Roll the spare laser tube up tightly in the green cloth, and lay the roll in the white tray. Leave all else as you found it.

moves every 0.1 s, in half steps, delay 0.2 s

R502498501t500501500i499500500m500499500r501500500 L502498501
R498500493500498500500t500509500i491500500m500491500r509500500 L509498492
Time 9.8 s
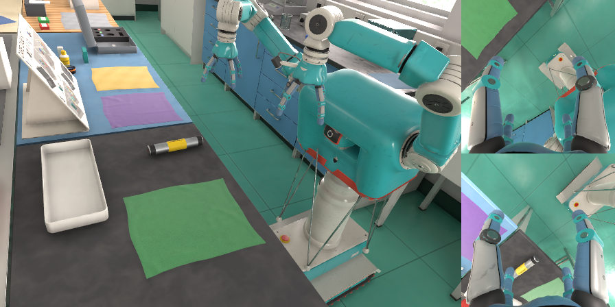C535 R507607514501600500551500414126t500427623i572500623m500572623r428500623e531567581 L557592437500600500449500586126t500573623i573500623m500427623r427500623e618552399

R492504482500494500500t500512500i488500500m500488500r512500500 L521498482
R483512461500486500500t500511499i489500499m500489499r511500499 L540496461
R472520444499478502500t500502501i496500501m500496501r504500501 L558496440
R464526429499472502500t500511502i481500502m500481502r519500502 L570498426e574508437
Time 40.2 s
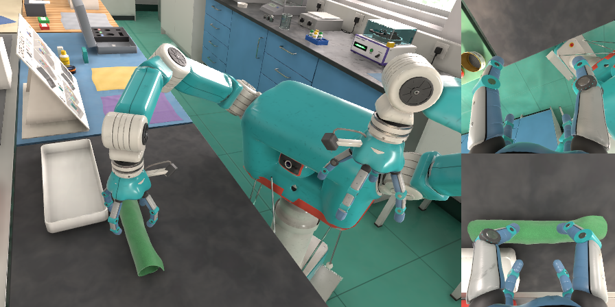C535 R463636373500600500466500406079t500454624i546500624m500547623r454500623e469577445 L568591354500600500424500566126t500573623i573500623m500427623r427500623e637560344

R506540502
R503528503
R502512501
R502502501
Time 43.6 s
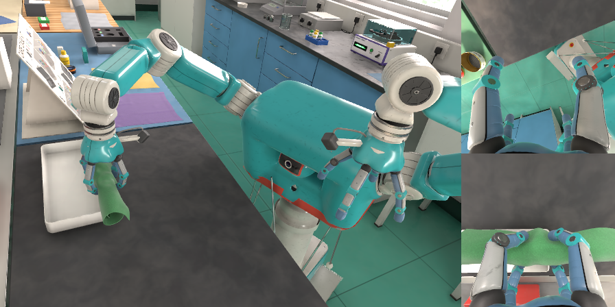C535 R441626392500600500467500406049t500471624i530500624m500533624r466500624e460574462 L568591354500600500424500566126t500573623i573500623m500427623r427500623e637559344

R420496560e479514532
R424496559e480514525
R432496552e486512519
R451496537
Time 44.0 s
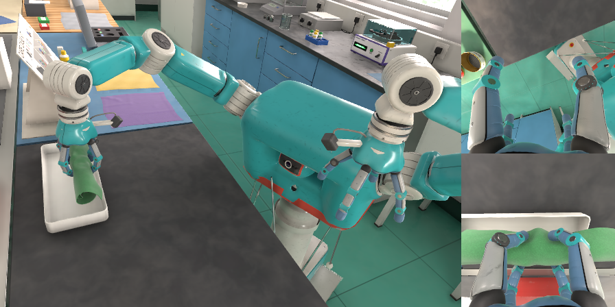C535 R425626403500600500466500406049t500471624i530500624m500533624r466500624e457576468 L568592354500600500424500566126t500573623i573500623m500427623r427500623e637560344

R470496522
R485494511500498500500
hold
hold
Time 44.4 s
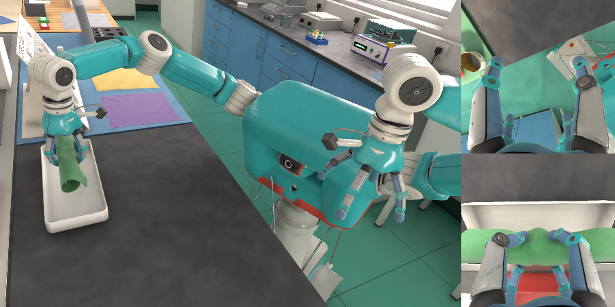C535 R415626410500600500466500406049t500471624i530500624m500533624r466500624e454578471 L568592354500600500424500566126t500573623i573500623m500427623r427500623e637560344

hold
hold
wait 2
R500510497
R495526493
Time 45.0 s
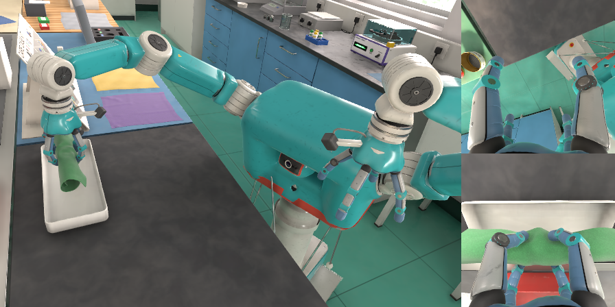C535 R415626410500600500467500406049t500471624i530500624m500533624r466500624e454578471 L568592354500600500424500566126t500573623i573500623m500427623r427500623e637560344

R491542486
R489550485500498500500
R499550492
R510542501
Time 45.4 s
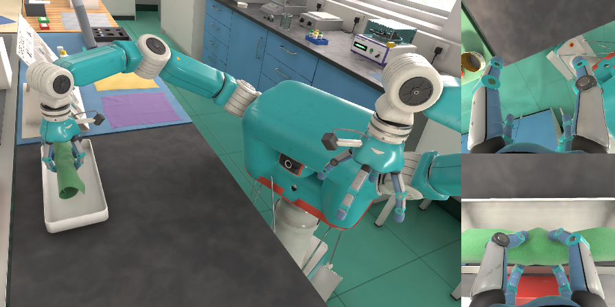C535 R414632409500600500467500406049t500471624i530500624m500533624r466500624e453581470 L568592354500600500424500566126t500573623i573500623m500427623r427500623e637560344

R519530509e495498517
R522520511
R519510512
R516506509
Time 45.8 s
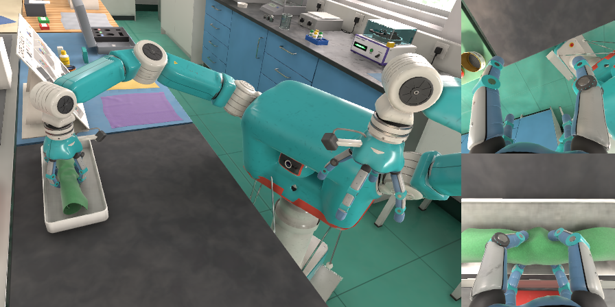C535 R415643408500600500468500405049t500471624i530500624m500533624r467500624e452584471 L568592354500600500424500566126t500573623i573500623m500427623r427500623e637560344

R510502506
hold
hold
hold
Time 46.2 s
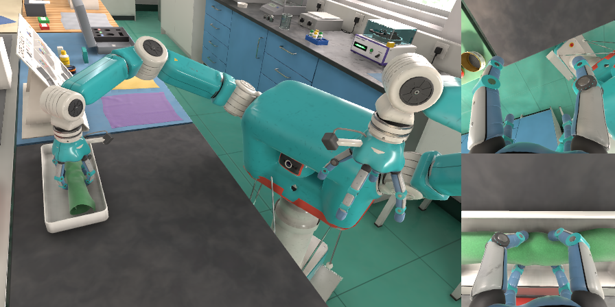C535 R418644410500600500468500405049t500471624i530500624m500533624r467500624e451583474 L568591354500600500424500566126t500573623i573500623m500427623r427500623e637560344

hold
hold
hold
R502496501500500500500
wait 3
Rr528500489
hold
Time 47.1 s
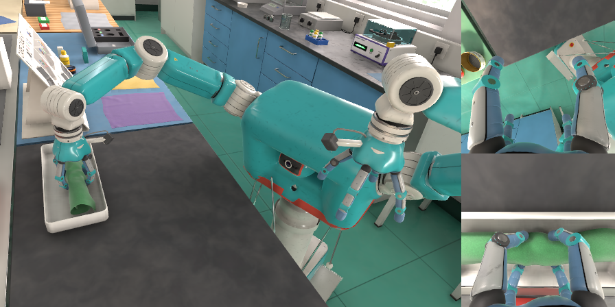C535 R418644410500600500468500405049t500471624i530500624m500533624r467500624e451583474 L568592354500600500424500566126t500573623i573500623m500427623r427500623e637560344

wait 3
Rt500516494i480500492m500478492r522500493
Rt500501498i497500498m500494497r506500498
Rt500488499i512500499m500509499r492500499
Rt500485499i515500499m500512499r489500499
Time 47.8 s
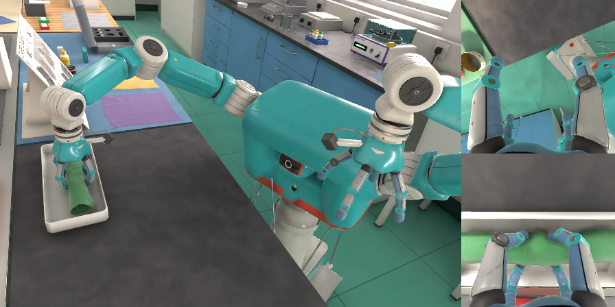C535 R418644410500600500468500405050t500470624i530500624m500533624r467500624e451583474 L568592354500600500424500566126t500573623i573500623m500427623r427500623e637560344

Rt500485499i515500499m500512499r487500499
Rt500493500i508500500m500507500r493500500
Rt500499500i502500500m500502500
hold
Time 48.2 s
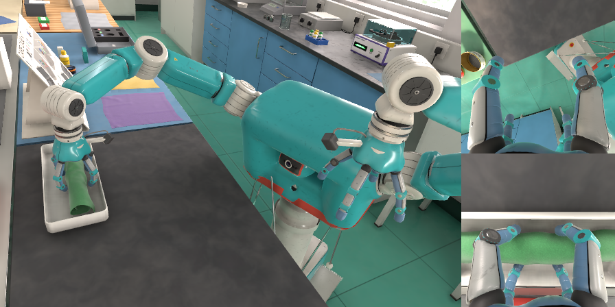C535 R418644410500600500468500405077t500454623i544500623m500544623r456500623e451583474 L568591354500600500424500566126t500573623i573500623m500427623r427500623e637560344

Rr501500500
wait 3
R502486501
R502474501
R502454501
R502440501
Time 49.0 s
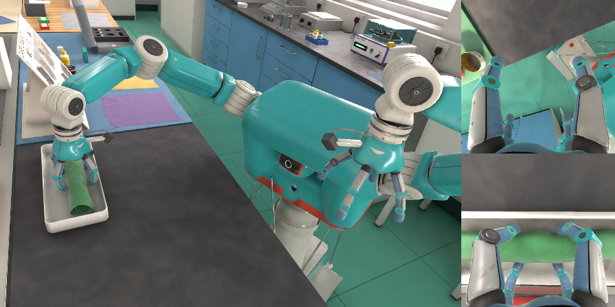C535 R418642410500600500468500405077t500455623i545500623m500545623r455500623e452582474 L568592354500600500424500566126t500573623i573500623m500427623r427500623e637560344

R509428505
R520422510
R532420518e517460520
R542422521
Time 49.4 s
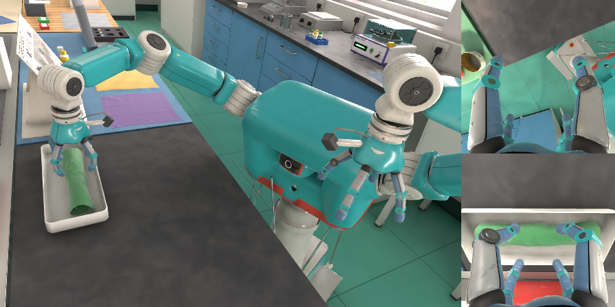C535 R419630410500600500468500405077t500455623i545500623m500545623r455500623e453579475 L568592354500600500424500566126t500573623i573500623m500427623r427500623e637560344

R539436519
R528456514
R513476509
hold
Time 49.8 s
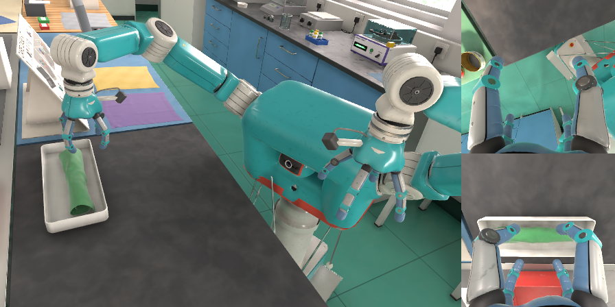C535 R428615415499600500468500405077t500455623i545500623m500545623r455500623e457571481 L568591354500600500424500566126t500573623i573500623m500427623r427500623e637560344

hold
hold
hold
hold
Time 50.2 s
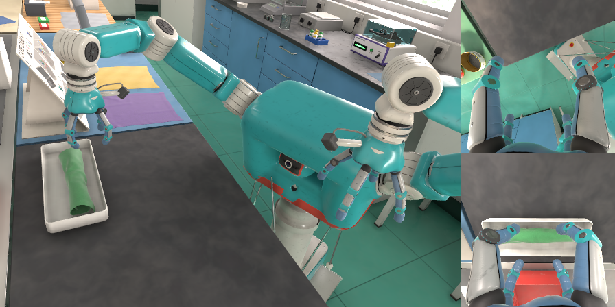C535 R428614415499600500468500405077t500455623i545500623m500545623r455500623e457570481 L568592354500600500424500566126t500573623i573500623m500427623r427500623e637560344

hold
hold
hold
hold
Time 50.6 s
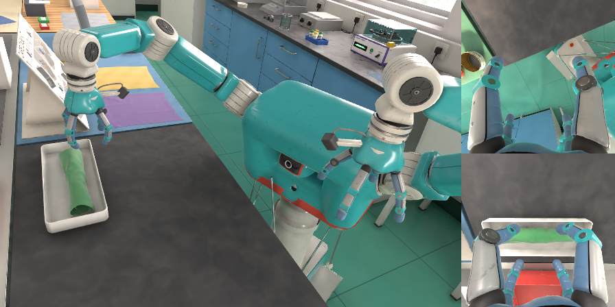C535 R428614415500600500468500405077t500455623i545500623m500545623r455500623e457571481 L568592354500600500424500566126t500573623i573500623m500427623r427500623e637560344

hold
hold
hold
hold
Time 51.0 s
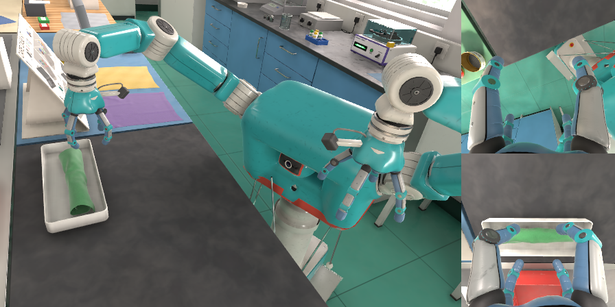C535 R428614415500600500468500405077t500455623i545500623m500545623r455500623e457571481 L568592354500600500424500566126t500573623i573500623m500427623r427500623e637560344

done
